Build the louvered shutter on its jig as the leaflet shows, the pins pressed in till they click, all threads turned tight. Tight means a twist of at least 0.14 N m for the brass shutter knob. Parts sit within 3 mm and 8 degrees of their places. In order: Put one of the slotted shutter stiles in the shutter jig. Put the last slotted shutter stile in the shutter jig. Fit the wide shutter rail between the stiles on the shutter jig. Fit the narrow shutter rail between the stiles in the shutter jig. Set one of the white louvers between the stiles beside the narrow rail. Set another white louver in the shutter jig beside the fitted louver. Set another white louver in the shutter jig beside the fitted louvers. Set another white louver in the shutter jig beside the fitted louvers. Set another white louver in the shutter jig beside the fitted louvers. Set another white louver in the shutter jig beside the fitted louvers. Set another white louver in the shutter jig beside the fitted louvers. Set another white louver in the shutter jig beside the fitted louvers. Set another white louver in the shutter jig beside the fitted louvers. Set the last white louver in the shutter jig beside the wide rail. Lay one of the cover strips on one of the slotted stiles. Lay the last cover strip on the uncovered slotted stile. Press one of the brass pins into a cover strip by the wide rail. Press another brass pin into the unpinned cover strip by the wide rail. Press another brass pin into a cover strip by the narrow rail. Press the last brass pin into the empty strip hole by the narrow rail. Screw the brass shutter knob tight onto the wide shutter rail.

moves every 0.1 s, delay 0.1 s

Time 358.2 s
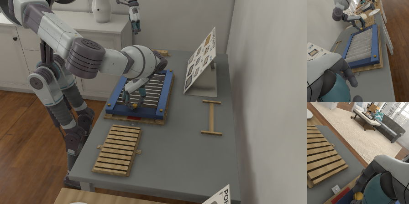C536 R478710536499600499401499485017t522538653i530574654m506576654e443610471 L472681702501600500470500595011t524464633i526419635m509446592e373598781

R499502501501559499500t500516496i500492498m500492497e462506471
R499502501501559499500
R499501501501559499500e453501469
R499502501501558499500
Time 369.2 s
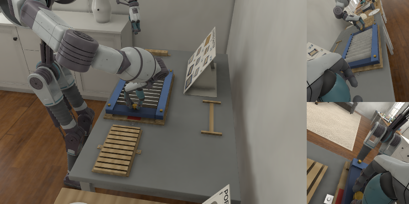C536 R478711537500600499411500546017t521539653i531575654m505577654e436600463 L472681702501600500470500595011t524464633i526419635m509446592e373598781

R499500501501557499500t501518495e449498468
R499500501502558498500
R499500501502552498500e454492476
R498500502502542499500
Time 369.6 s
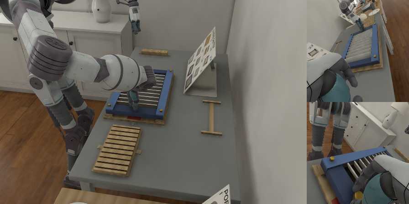C536 R477711537499600499474501596017t522539653i531576654m506577655e416600451 L472681702501600500470500595011t524464633i526419635m509446592e373598781

R499500502501534499500
R500500501500531498500
R500500501500528498500
R499500501500525499500
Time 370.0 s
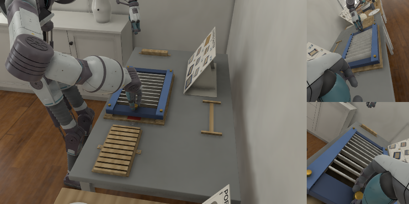C536 R477711538500600499528501596017t521539653i531575654m506577655e406596446 L472681702501600500470500595011t524464633i526419635m509446592e373598781

R499500501500523500500e485506495
R500500502501522500500e477519493
R500500501501522500500
R500500500500524499500
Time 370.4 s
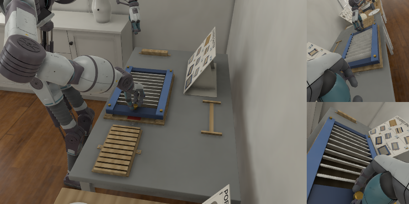C536 R477711538500600499558501581017t521539653i531575654m506577655e399598444 L472681702501600500470500595011t524464633i526419635m509446592e373598781

R500500501500526499500
R500500501500528499500
R501500501500528500500
R501501500499532500500
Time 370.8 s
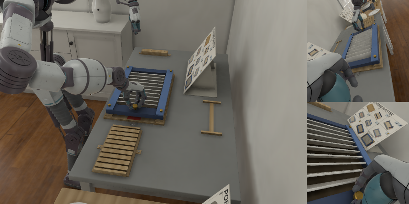C536 R477711538500600500580500560017t521539653i531575654m506577655e391607443 L472681702501600500470500595011t524464633i526419635m509446592e373598781

R501500500499538500500e504524506
R501500500500544499500
R502500500500550499500e524532516
R502500500499555500500
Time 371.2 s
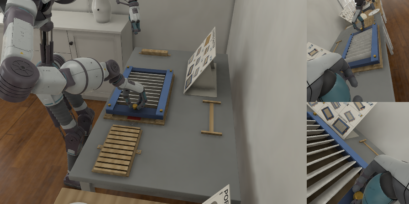C536 R478711538500600500600500507017t521539653i531575654m506577655e392617445 L472681702501600500470500595011t524464633i526419635m509446592e373598781

R501501500498558501500e544541530
R501501499498558501500e549538535
R500500499498558501500e547536538
R500500499498556501500
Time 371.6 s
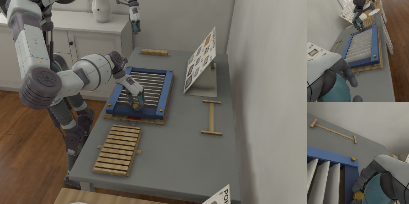C536 R479711538500600501575501434017t521539653i531575654m506577655e407631455 L472681702501600500470500595011t524464633i526419635m509446592e373598781

R499500499498545502500e534521530
R499500500498532502500e537492518
R499500499498517502500e529482509
Rt502516496i499492498
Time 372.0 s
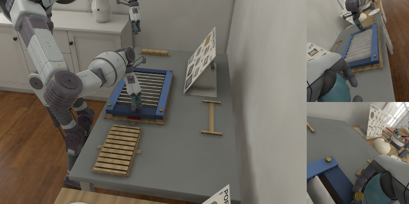C536 R479711537501600501524501403017t521539653i531575654m506577655e421639466 L472681702501600500470500595011t524464633i526419635m509446592e373598781

Rt502514496i499493498
R498500499500500501500t502515496
Rt502517495i499491497m501493497
R499500500t501514496i499492497m500494497
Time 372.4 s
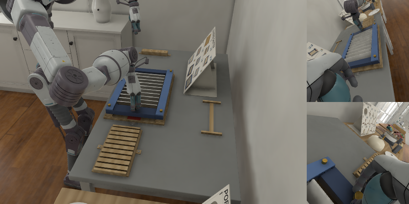C536 R479711537500600500514500401017t522539653i531576655m506577655e424636467 L472681703501600500470500595011t524464633i526419635m509446592e373598781

Rt500506499i500497499m500498499
Rt499500500i500501500m500501500
Rt500499500
Ri500501500m500501500
Rt500499500i500501500m500501500
Rt500498500i500503500m500503500
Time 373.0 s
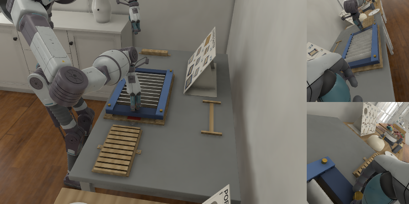C536 R479711537499600500514500401021t522537654i531577655m506579655e424636467 L472681702501600500470500595011t524464633i526419635m509446592e373598781

Rt499495500i500506500m500505500
Rt499495499i499506500
Rt499497499i499503500
Rt499500500
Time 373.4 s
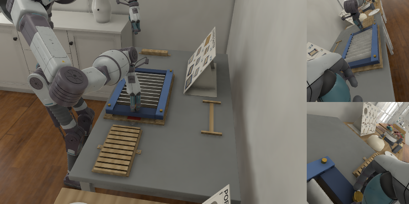C536 R478711537499600500514500401031t522532653i530583655m506583655e424636467 L472681702501600500470500595011t524464633i526419635m509446592e373598781

Rt500501500m500500499
R500500500500499500500
R500500500500491500500
R500500500500480500500e495485489
R500499500500464500500
R499500501500451500500e476467471
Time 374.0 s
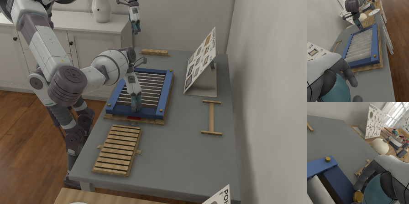C536 R479711537499600499527500404030t521533653i530583655m506583654e424634465 L472681702501600500470500595011t524464633i526419635m509446592e373598781

R498500500500444499500
R498499500501443499500e458462465
R498500500501443500500
R499499501502444500500e455464472
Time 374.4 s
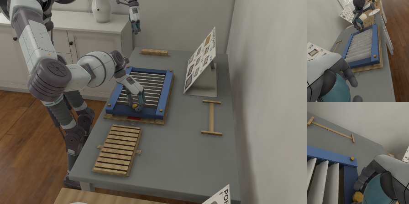C536 R478711538499600498585500447030t521533653i530583655m506583654e412620453 L472681702501600500470500595011t524464633i526419635m509446592e373598781

R498499500502447500500
R498499499502451500500e472469485
R498501499502456500500
R500499500502464500500
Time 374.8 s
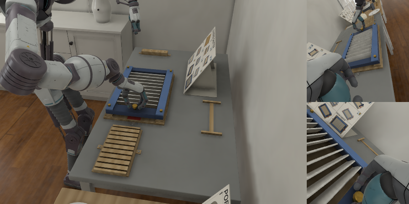C536 R477711538499600498598501520030t521533653i530583655m506583654e398607445 L472681702501600500470500595011t524464633i526419635m509446592e373598781

R501499499502470500500e506474499
R501499499501473501500
R501499499501474501500e522468505
R501500500500479501500
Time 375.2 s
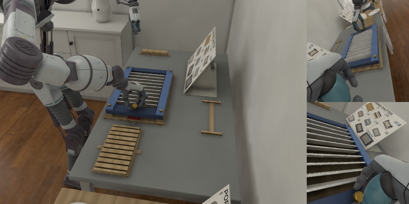C536 R477711538501600499579500562030t521533653i530583655m506583654e399596444 L472681702501600500470500595011t524464633i526419635m509446592e373598781

R501500500500484501500e521476507
R500499500500486501500e521477509
R500500499501487501500e524475511
R500500499500487501500e524476511
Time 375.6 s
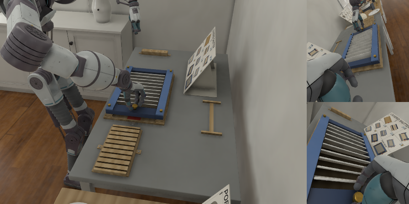C536 R477711538501600499560500580030t521533653i530583655m506583654e407587446 L472681702501600500470500595011t524464633i526419635m509446592e373598781

R501501499499487500500
R501500500500487500500
R500500500500487500500
R499500500500483501500e488528494
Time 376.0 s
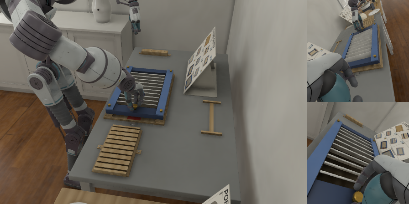C536 R477711538501600499544500590030t521533653i530583655m506583654e414581449 L472681703501600500470500595011t524464633i526419635m509446592e373598781

R499500499500476501500
R500500499500471501500
R500500500500469500500
R501500500500461500500e524512512
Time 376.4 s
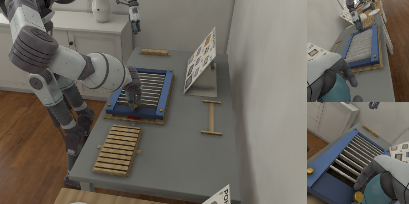C536 R477711537500600499514500599030t521533653i530583655m506583654e411592448 L472681702501600500470500595011t524464633i526419635m509446592e373598781

R501501499500451501500
R502501499500445501500e548506528
R503501499499443501500
R503500500498442501500e553497537
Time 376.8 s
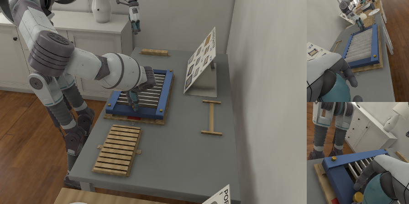C536 R477711537501600501451499587030t521533653i530583655m506583654e424596454 L472681702501600500470500595011t524464633i526419635m509446592e373598781

R502502500498442501500e551495538
R503500499498442500500
R502501499498442500500e540491537
R502500499498441500500e531496532
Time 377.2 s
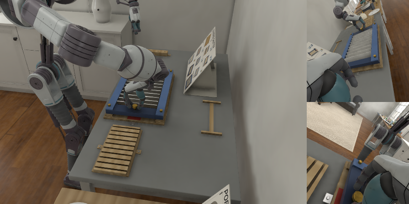C536 R478711537500600502403499524030t521533653i530583655m506583654e442596468 L472681703501600500470500595011t524464633i526419635m509446592e373598781

R502500500498442500500e523500526
R501501500498451500500
R502500500498464499500
R502500500498479498500
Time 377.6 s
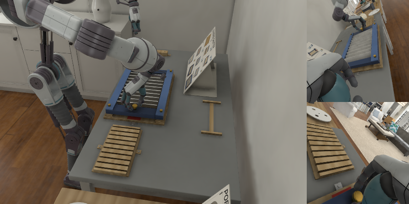C536 R478711537498600502414499448030t521533653i530583655m506583654e452595478 L472681703501600500470500595011t524464633i526419635m509446592e373598781

R501501499499491499500
R500500499
hold
Ri500499500
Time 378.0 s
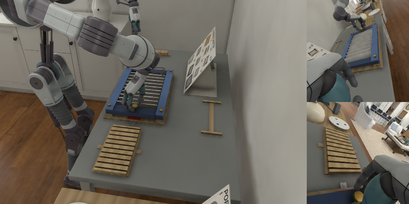C536 R478711537498600500426499433030t521533653i530583655m506583654e454594480 L472681702501600500470500595011t524464633i526419635m509446592e373598781

Rt500504500i500496500m500497500
Ri500495500m500496500
Rt500504500i500495500m500496500
Rt500504500i500495500m500496500
Rt500499500i500499500m500496500
